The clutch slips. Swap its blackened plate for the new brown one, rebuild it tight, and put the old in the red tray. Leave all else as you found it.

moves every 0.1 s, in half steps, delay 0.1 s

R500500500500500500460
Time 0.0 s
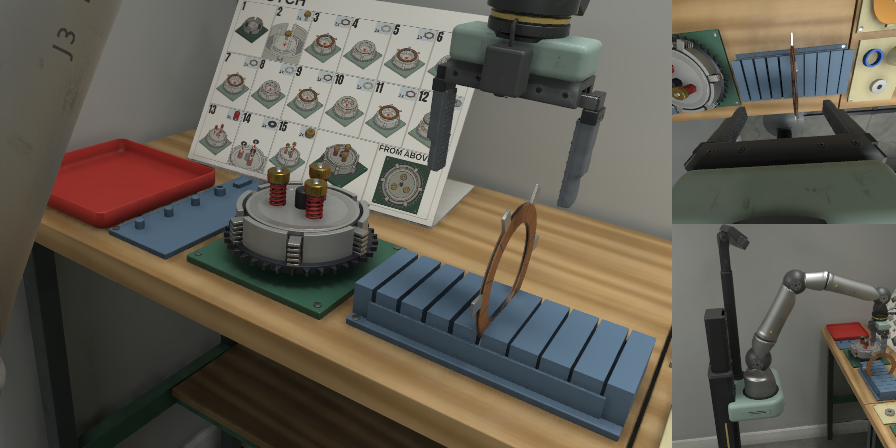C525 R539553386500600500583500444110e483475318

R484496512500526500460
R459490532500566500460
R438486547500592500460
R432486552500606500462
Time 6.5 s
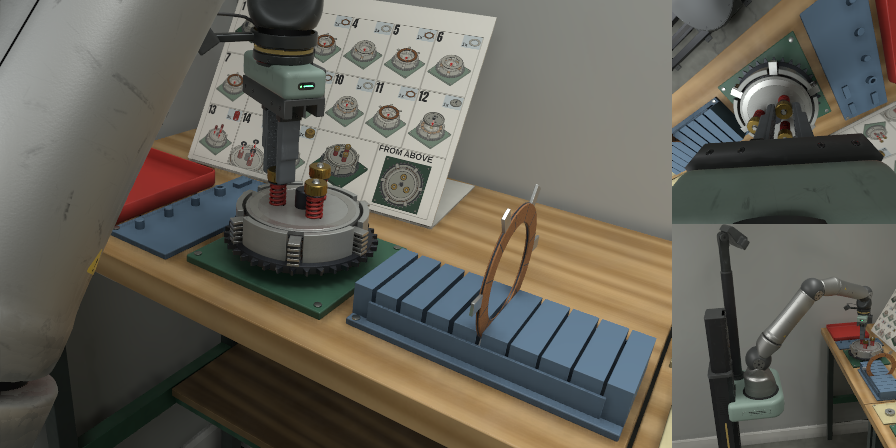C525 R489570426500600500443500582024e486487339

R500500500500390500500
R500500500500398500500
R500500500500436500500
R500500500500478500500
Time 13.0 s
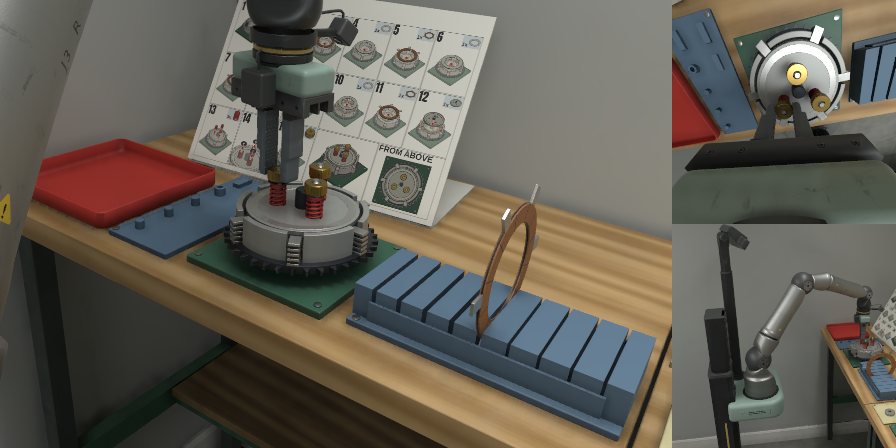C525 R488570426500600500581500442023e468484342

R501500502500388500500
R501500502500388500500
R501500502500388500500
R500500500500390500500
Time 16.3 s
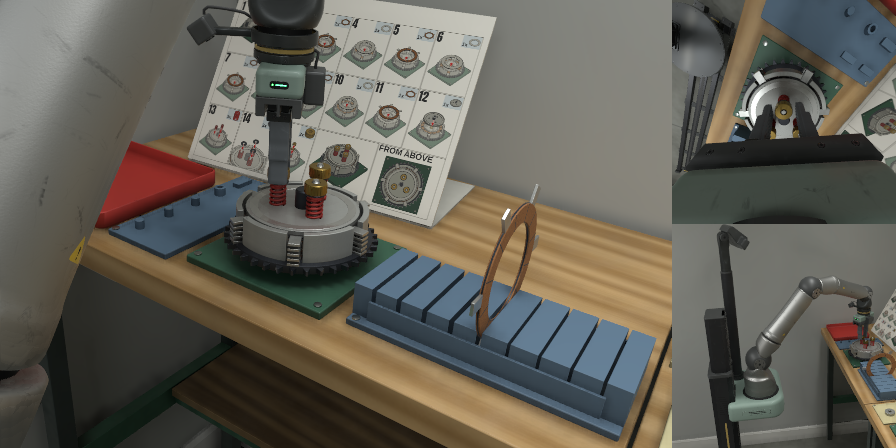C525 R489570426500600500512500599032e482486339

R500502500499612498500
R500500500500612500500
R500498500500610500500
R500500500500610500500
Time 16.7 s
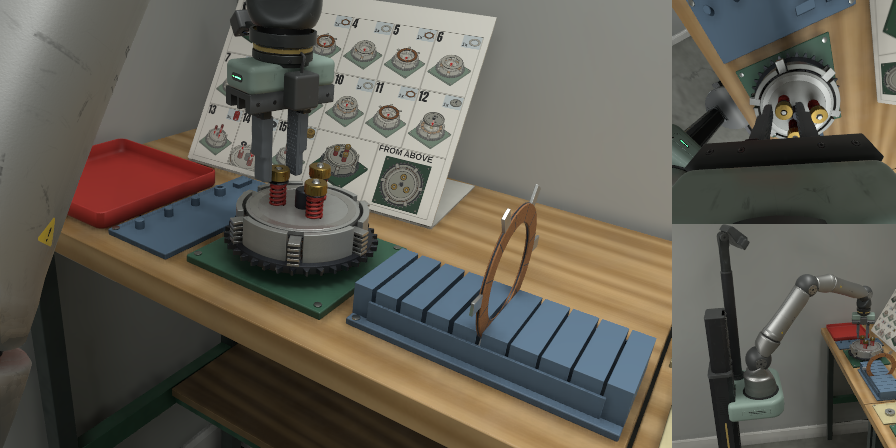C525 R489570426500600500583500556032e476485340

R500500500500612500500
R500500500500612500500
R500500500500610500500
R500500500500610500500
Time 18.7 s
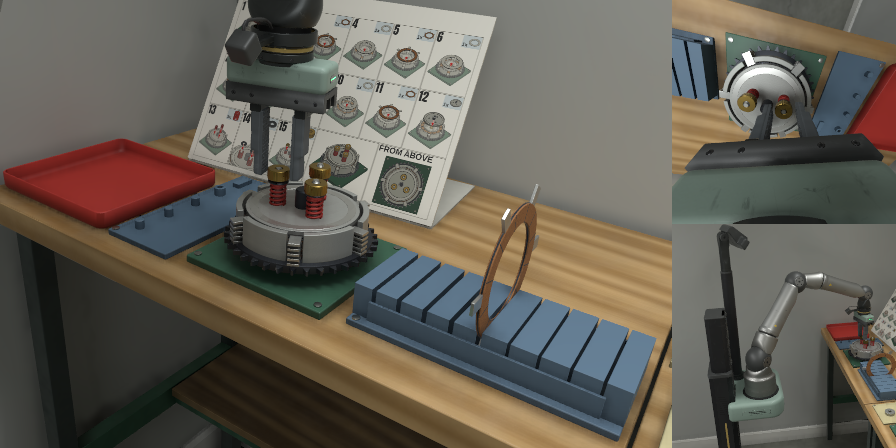C525 R488569426500600500405500531032e451487347

hold
R500500500500500500468
hold
hold
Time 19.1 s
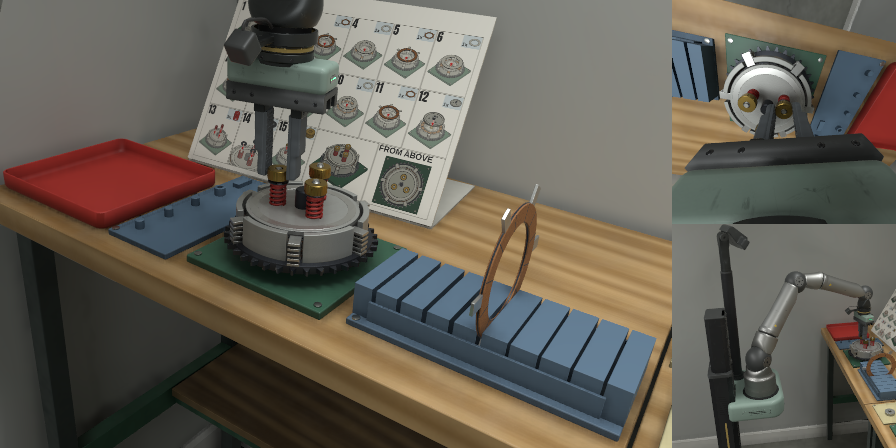C525 R489569426500600500405500532023e451487347

hold
R500500500500474500500
R500500500500428500500
R500500500500398500500
R500500500500390500500
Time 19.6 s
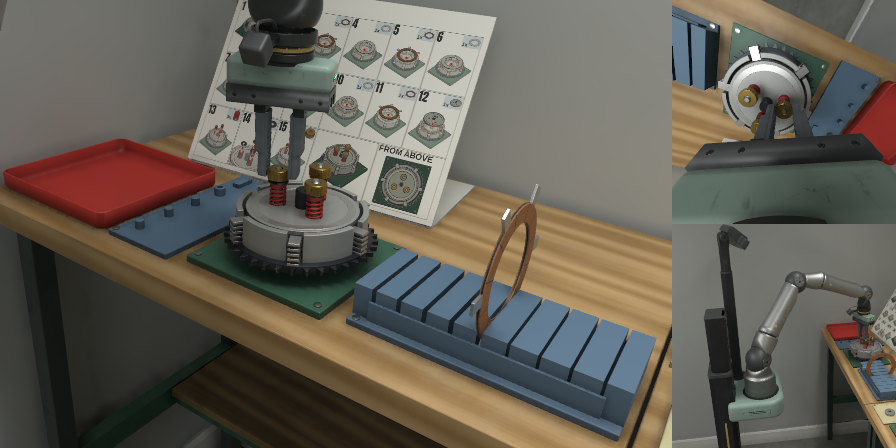C525 R489569426500600500400500506023e453486347

R500500500500388500500
R500500500500388500500
R500500500500390500500
R500500500500390500500
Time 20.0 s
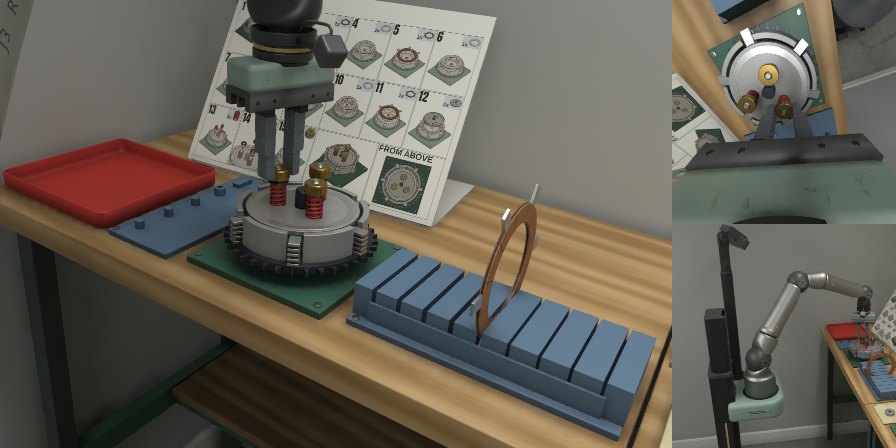C525 R488569426500600500430500428023e459485345

R500500500500388500500
R500500500500388500500
R501500502500388500500
R501500502498390501500
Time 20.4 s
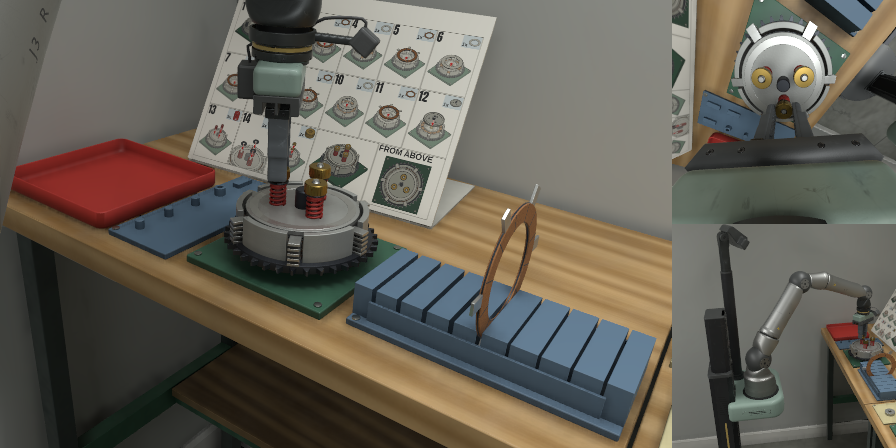C525 R488569426501600500509500400023e464484343

R501500502498390501500
R501500502500388500500
R501500502500388500500
R501500502500390500500
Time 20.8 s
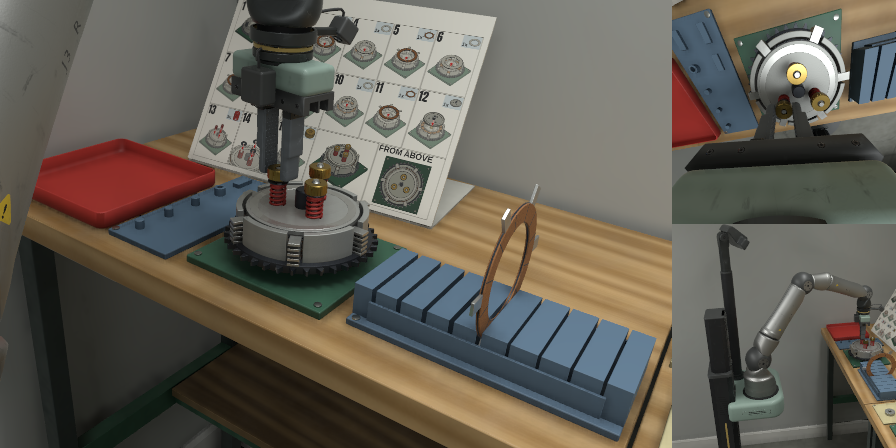C525 R488569426500600500581500442023e469484342

R501500502500390500500
R501500502500388500500
R501500502501388502500
R501500502501388502500
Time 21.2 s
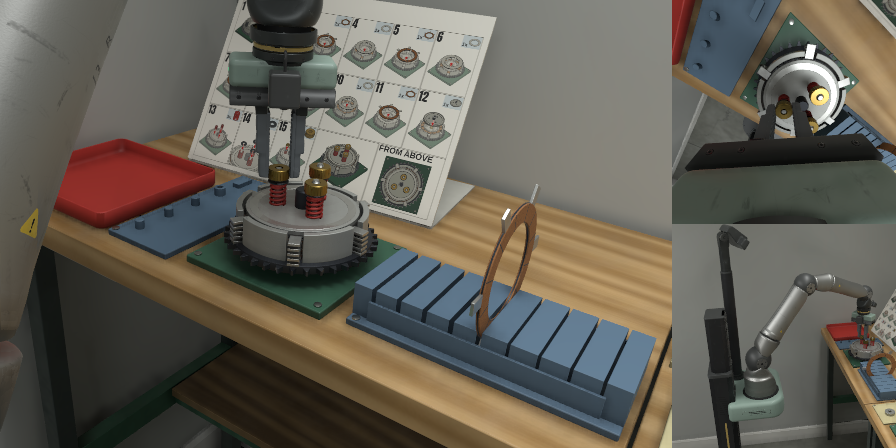C525 R489569426500600500597500524023e474484341

R500500500500390500500
R500500500500390500500
R500500500500388500500
R500500500500388500500
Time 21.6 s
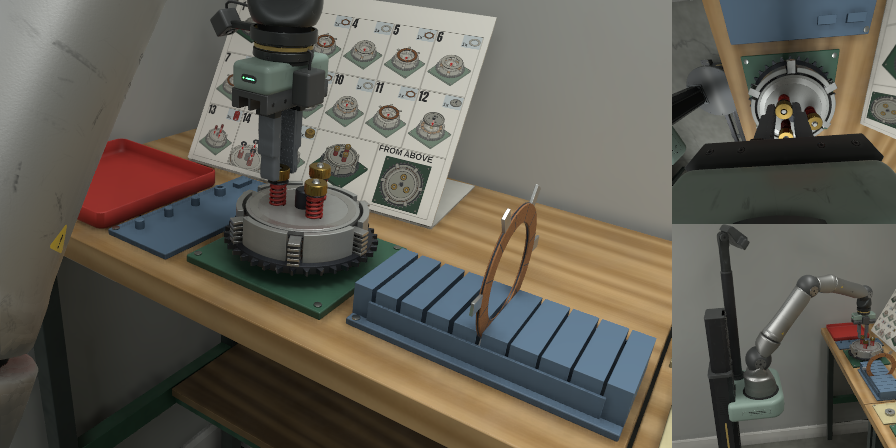C525 R489569426500600500545500589023e480485340

R500500500500390500500
R500500500500390500500
R500500500500388500500
R500500500500388500500
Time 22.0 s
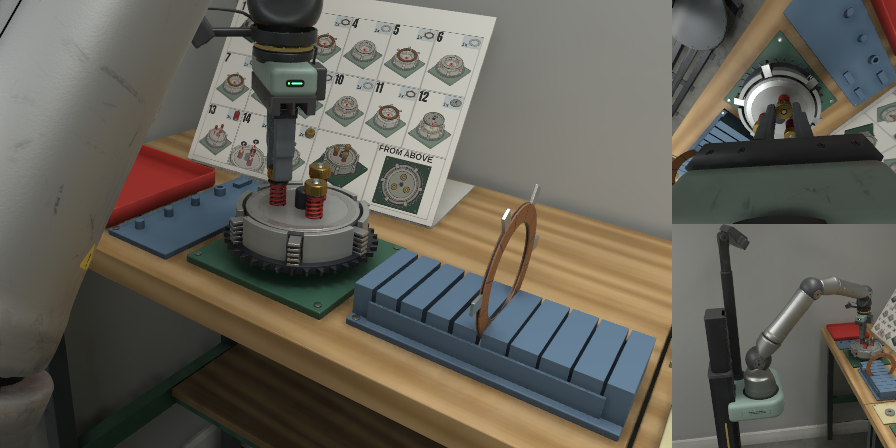C525 R489569426500600500462500592023e485487339

R500500500500390500500
R500500500500390500500
R500500500500414500500
R500500500500460500500
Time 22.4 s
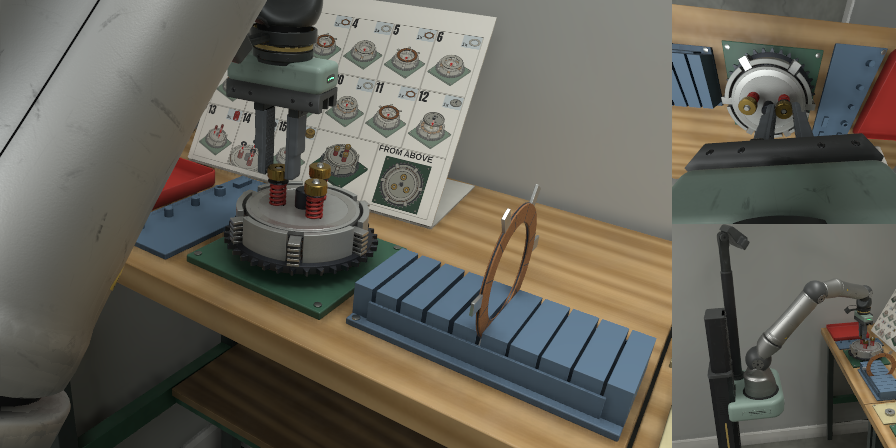C525 R489569426500600500405500531023e491489338

hold
hold
R500500500500500500510
R500500500500500500509
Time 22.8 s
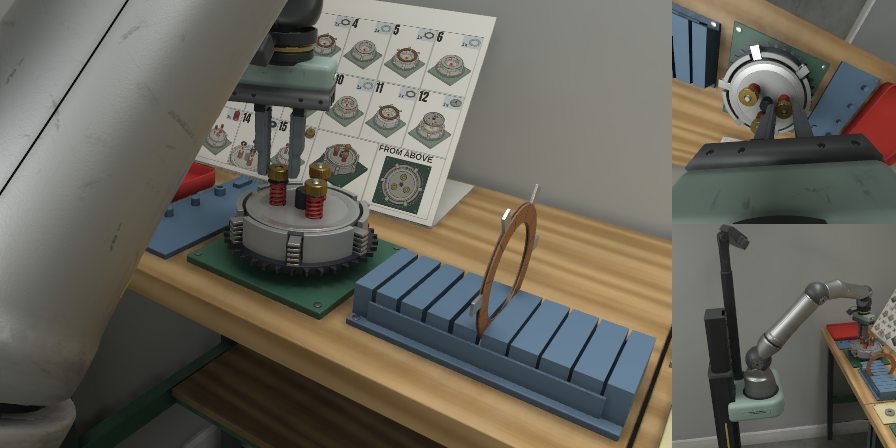C525 R489569426500600500401500514023e493490338

hold
hold
R500500500500508500500
R500502500500548500500
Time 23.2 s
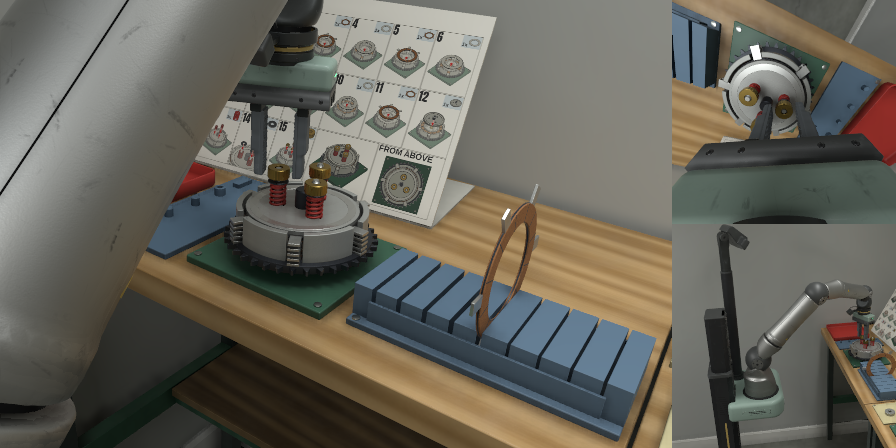C525 R489569426500600500401500514032e493490338

R500500500500590500500
R498500501500608500500
R500500500500612500500
R500500500500610500500
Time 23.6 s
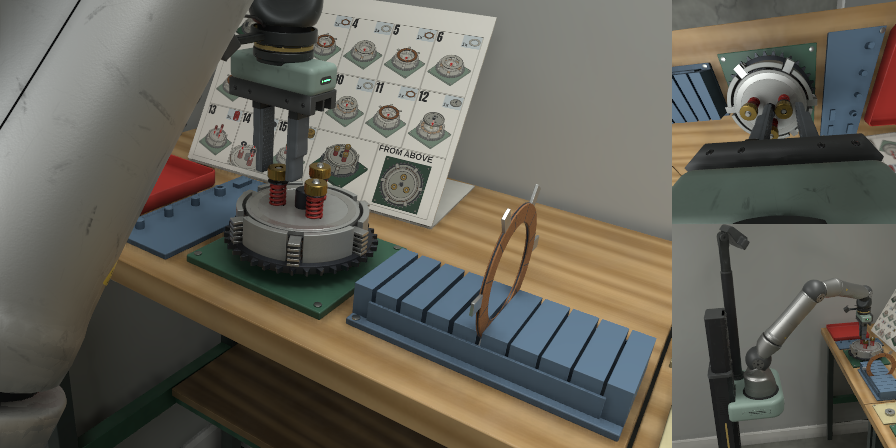C525 R489569426500600500425500566032e488488338

R500498500500610500500
R500500500500612500500
R500500500500612500500
R499500498500610500500
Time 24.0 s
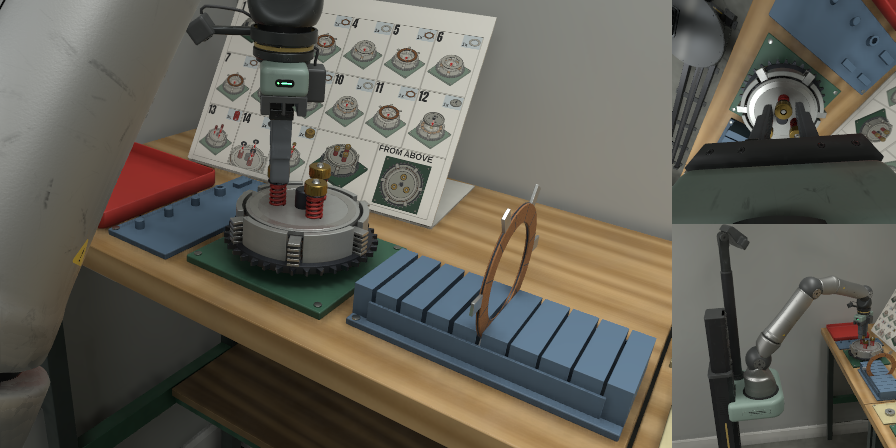C525 R489569426500600500501500600032e482486339

R500500500500610500500
R500500500500612500500
R500500500500610500500
R500500500500610500500
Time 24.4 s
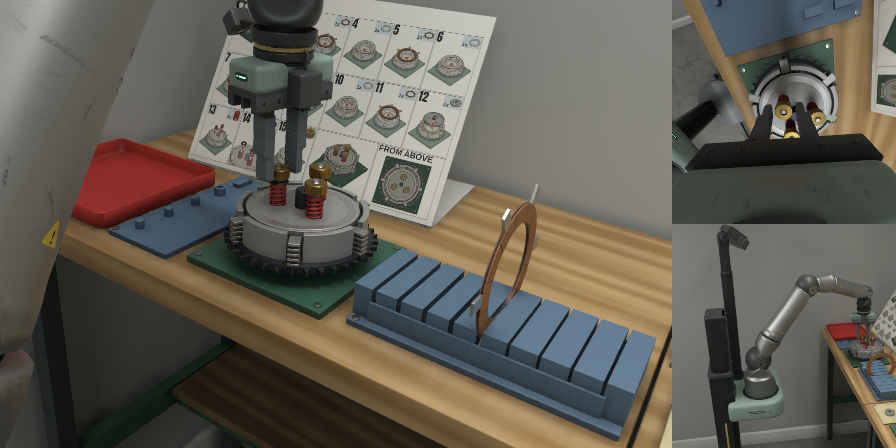C525 R489569426500600500577500564032e477485340

R500500500500612500500
R500500500500612500500
R500500500500610500500
R500500500500610500500
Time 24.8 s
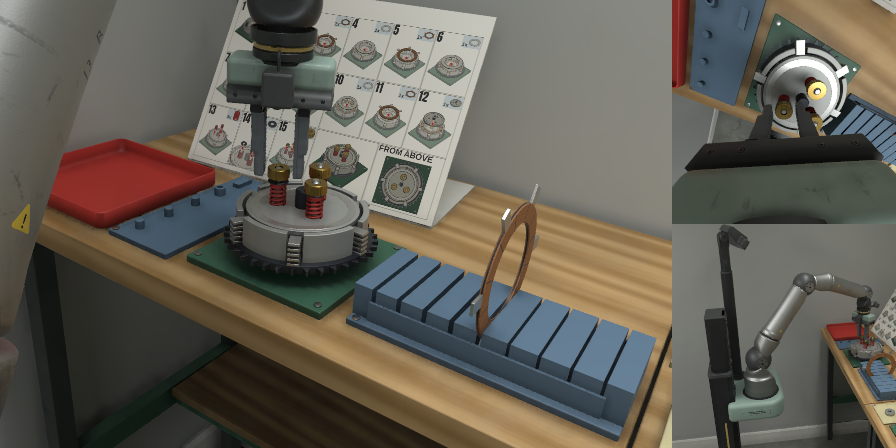C525 R489569426500600500599500484032e471484341

R500500500500610500500
R500500500500612500500
R500500500500612500500
R500500500500610500500
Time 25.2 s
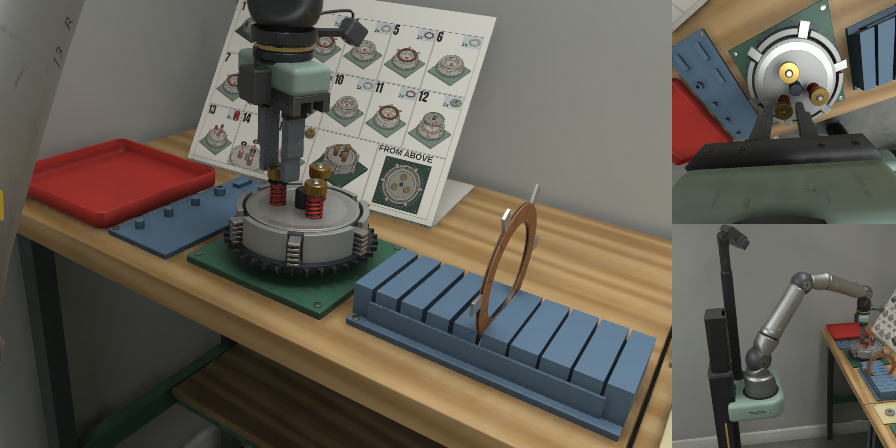C525 R489569426500600500552500415032e466484342

R500500500500610500500
R500500500500610500500
R500500500500612500500
R500500500500612500500
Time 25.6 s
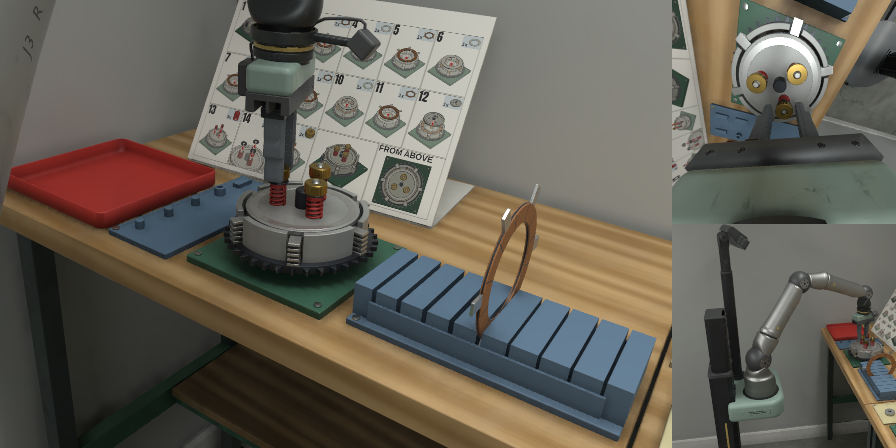C525 R489569426500600500469500405032e461485344

R500500500500610500500
R500500500500610500500
R500500500500610500500
R500502500500612500500
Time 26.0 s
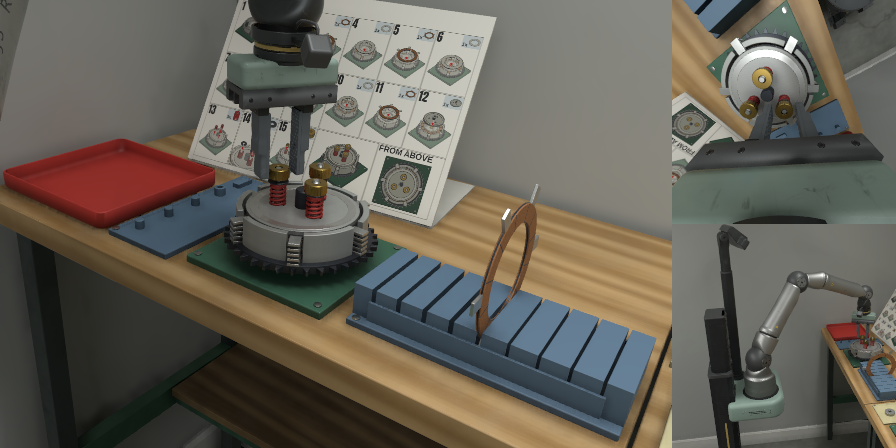C525 R489569426500600500408500461032e456486345

R500502500500604500500
R500500500500564500500
hold
R500500500499502498500
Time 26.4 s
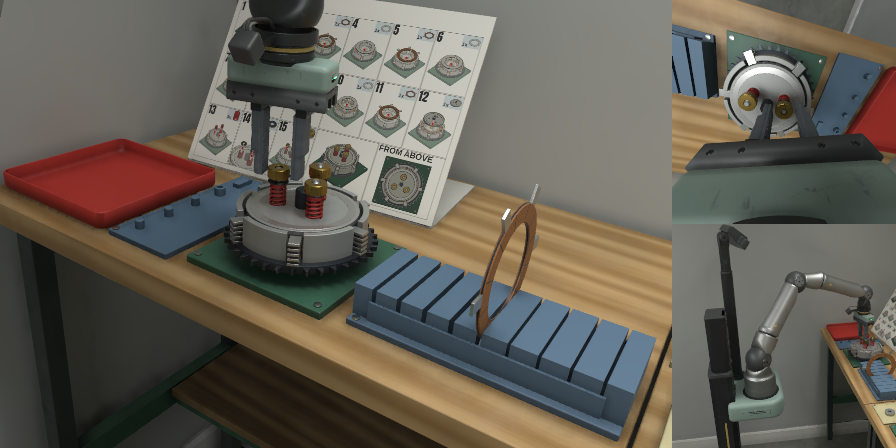C525 R489569426499600500405499530032e452487347

hold
hold
R500500500500500500468
R500500500
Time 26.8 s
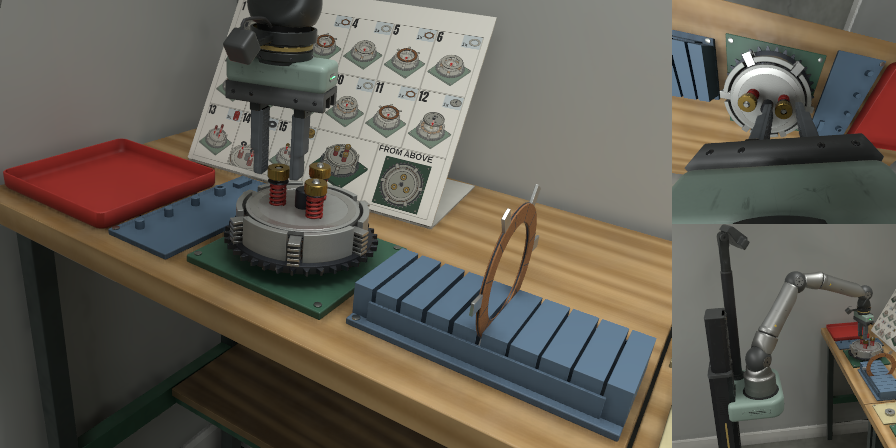C525 R489569426500600500405500531032e451487347

hold
hold
R500500500500492500500
R500500500500452500500
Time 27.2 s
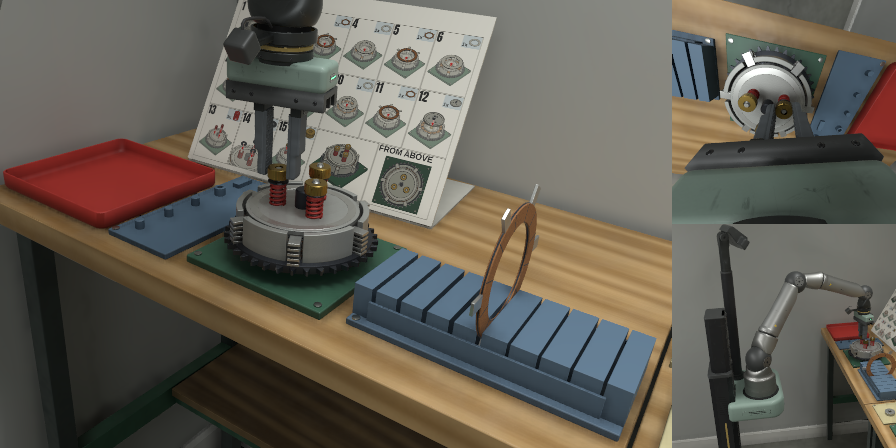C525 R489569426500600500405500532024e451487347

R500500500500410500500
R500500500500392500500
R500500500500388500500
R500500500500388500500
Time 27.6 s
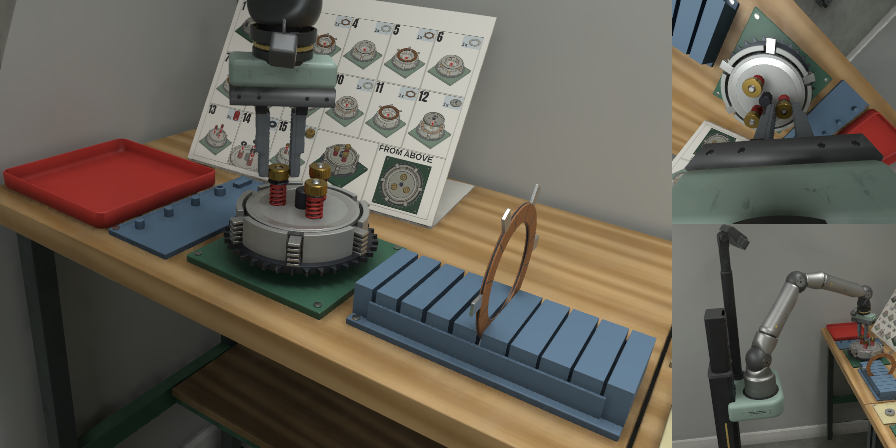C525 R488569426500600500403500475024e455486346

R500500500500390500500
R500500500500390500500
R500500500500388500500
R500500500500388500500
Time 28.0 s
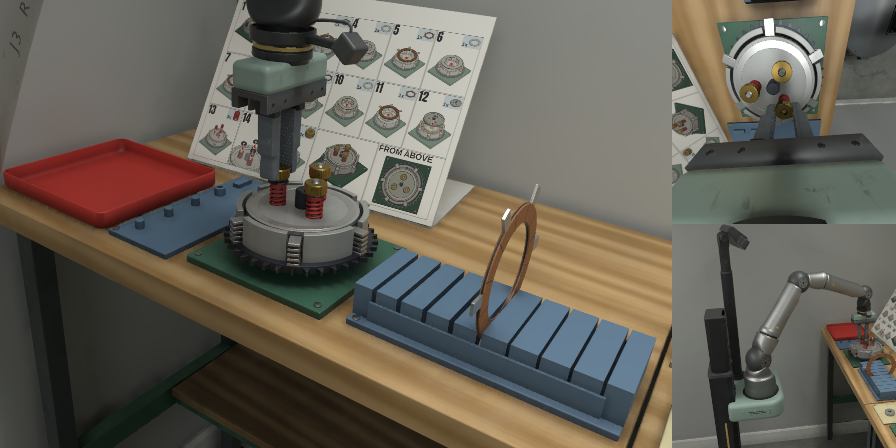C525 R488569426500600500456500410024e461485344

R500500500498390501500
R501500502498390501500
R501500502500388500500
R501500502500388500500
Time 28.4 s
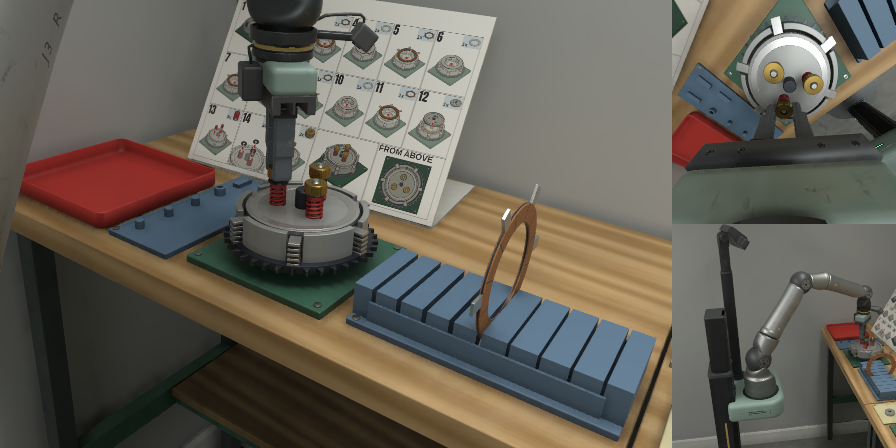C525 R488569426500600500540500408024e466484342

R501500502500390500500
R501500502500390500500
R501500502500388500500
R501500502500388500500
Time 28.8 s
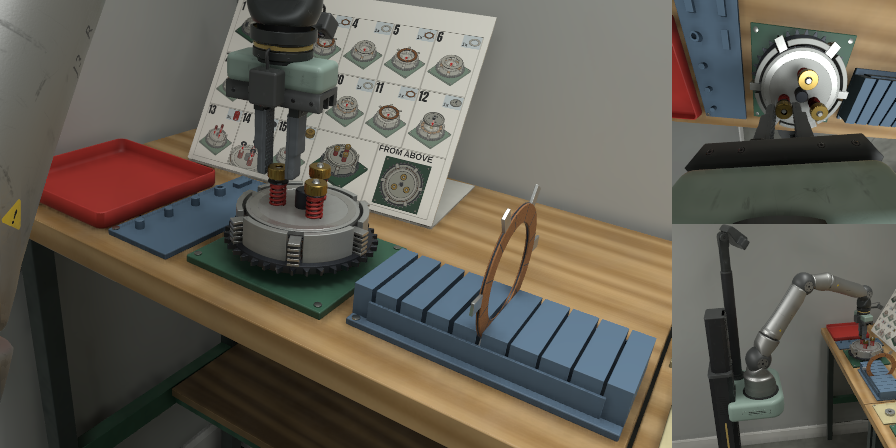C525 R488569426500600500596500470024e471484341

R501500502500388500500
R501500502500390500500
R501500502500390500500
R500500500500388500500
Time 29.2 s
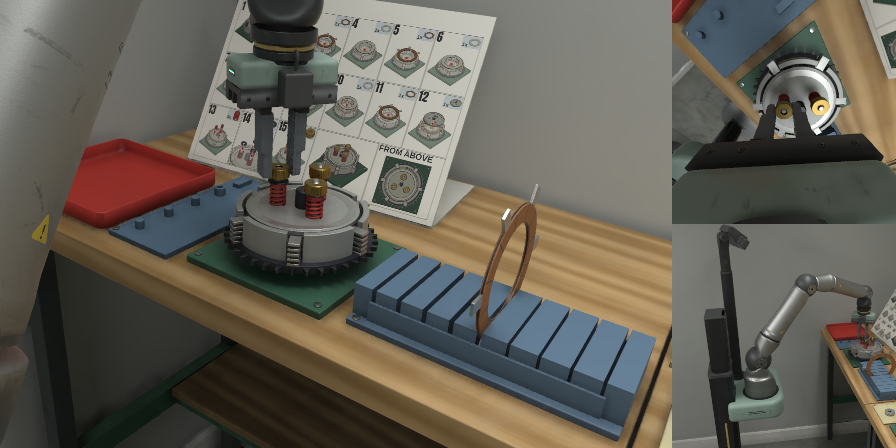C525 R489569426500600500585500553024e476485340

R500500500500388500500
R500500500500390500500
R500500500500390500500
R500500500500388500500
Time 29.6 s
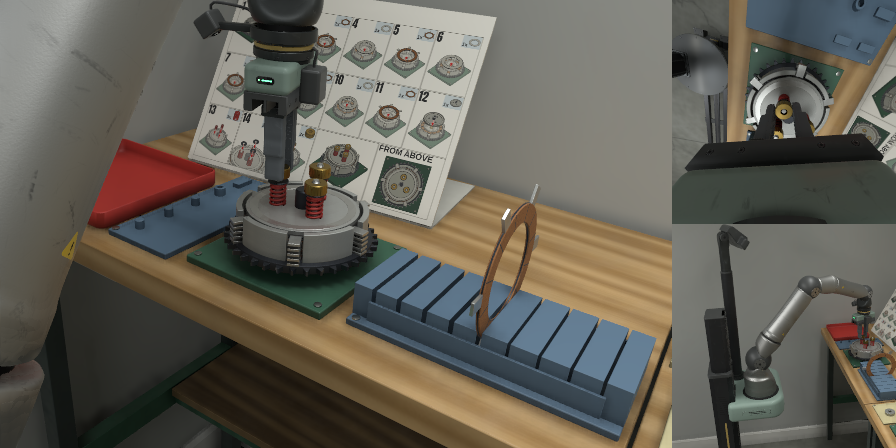C525 R489569426500600500515500599024e482486339

R500500500500388500500
R500500500500388500500
R500500500500390500500
R500500500500390500500
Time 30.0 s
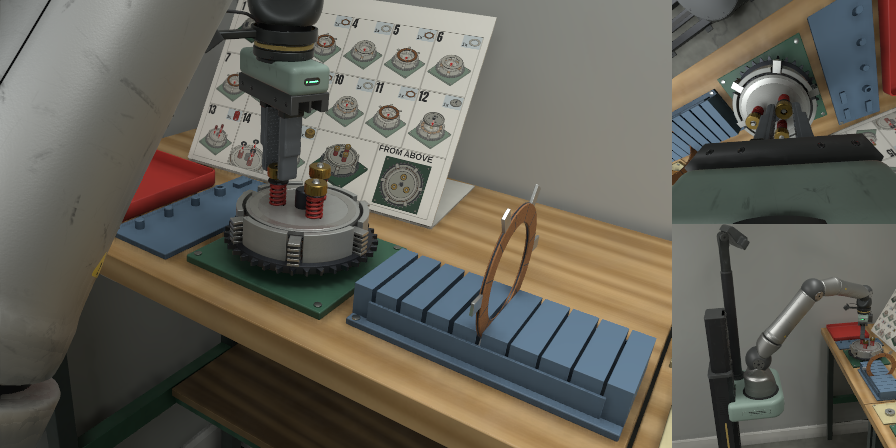C525 R489569426500600500434500575024e488488338

R500500500500396500500
R500498500500436500500
R500494500
hold
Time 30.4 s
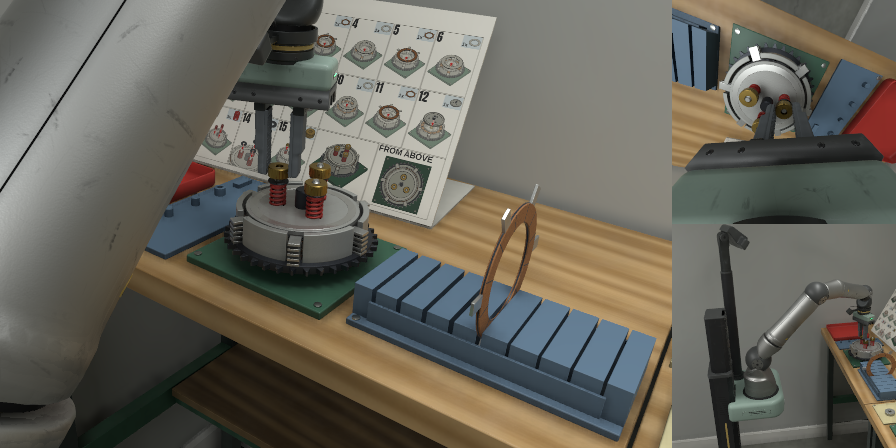C525 R489569426500600500401500515024e493490338

R500498500
hold
hold
R500490500
R498482501500506500500
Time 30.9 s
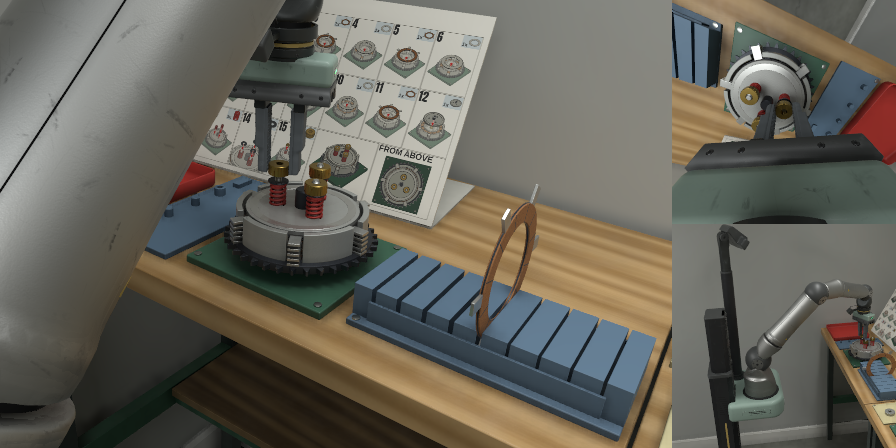C525 R489568426500600500401500514024e493490338

R487476507500542500500
R475476510500582500500
R462486515500602500500
R455498523500608500500
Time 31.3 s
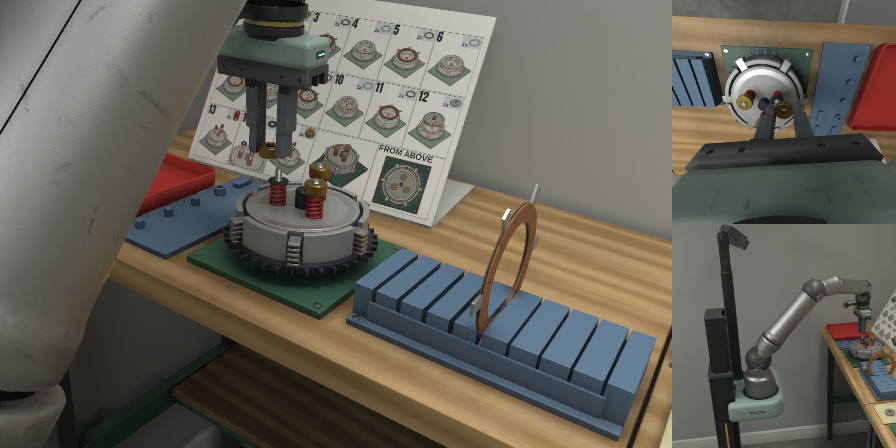C525 R485563428500600500416500554024e488488338

R447506526500608500500
R444512526500608500500
R449518525500610500500
R455526523500610500500
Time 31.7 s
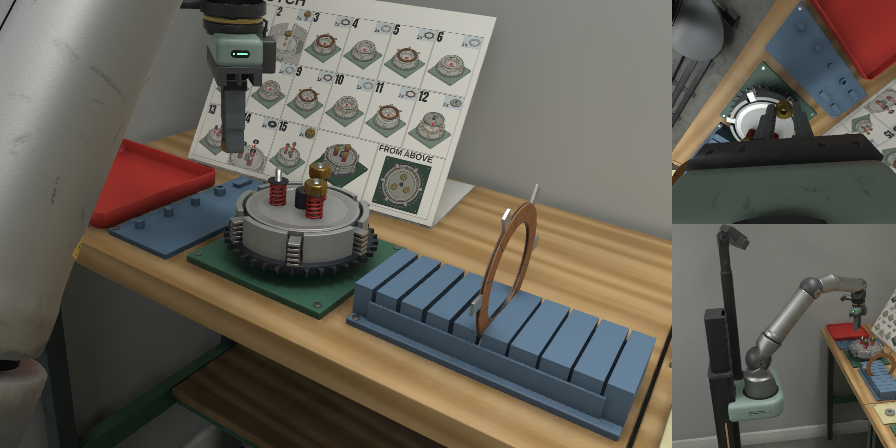C525 R473565434500600500485500599024e479488344

R461532518500610500500
R466540515500608500500
R475546510500608500500
R483550507500610500500
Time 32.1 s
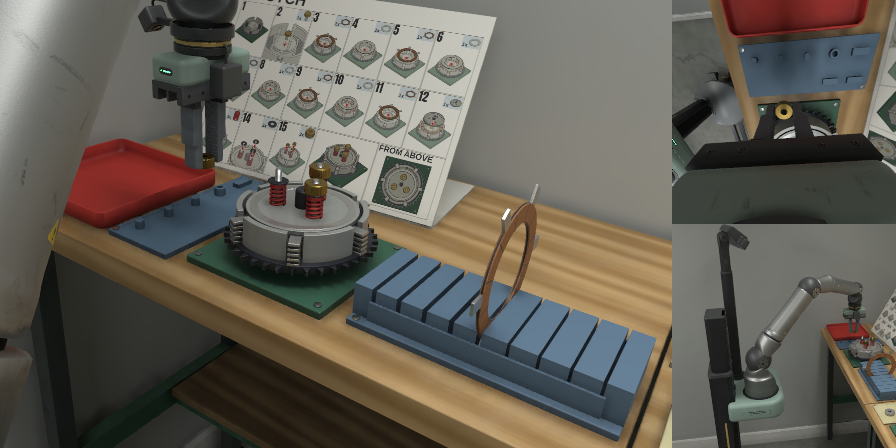C525 R465573438500600500564500577024e470491350

R489556505500610500500
R494560505500608500500
R497556502500596500500
R499548498500578500500
